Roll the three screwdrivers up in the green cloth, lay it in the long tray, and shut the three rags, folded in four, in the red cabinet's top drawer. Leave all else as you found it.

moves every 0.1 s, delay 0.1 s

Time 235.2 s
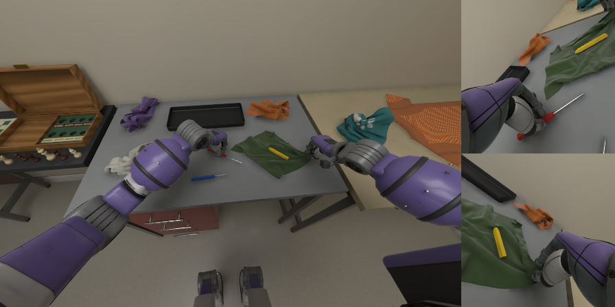C555 R577624335499599513492486599002t514540624i521555626m504557625r487556622e617563241 L489628343500600500453500412002t515462624i524444625m506444625r490460566e428588266 E495555

Rt500494500i500506499m500504500r501505500 L500491501t500502501i500498501m500499500
Ri500501500 L501491501500502500500t499504502
Rm500499500 L501490501500505500500
R501500500r500501500 L502489502500509500500t499502500
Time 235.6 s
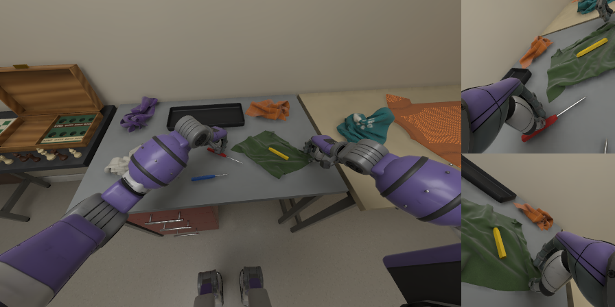C555 R577624335499599514492486599025t515527624i521567625m504567625r488566622e617563241 L489625343500600500452500412001t516461624i523444625m506444625r490460566e427587267 E495555

R502500500 L504489503500512500500
R502500500 L507489504500513500500
R502499500 L508488504500514500500
R502499500 L508489503500511500500
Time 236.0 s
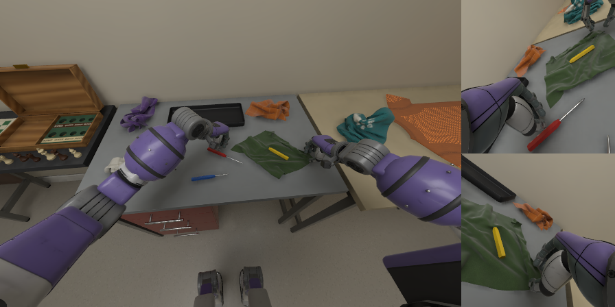C555 R577624335499599514492486599024t515527624i521566625m504566625r488567622e617562241 L491620345500600500439500421004t515463624i523444625m506444625r490460566e426584271 E495555

R502499500 L506492502500508500500
L503496501500505500500
hold
hold
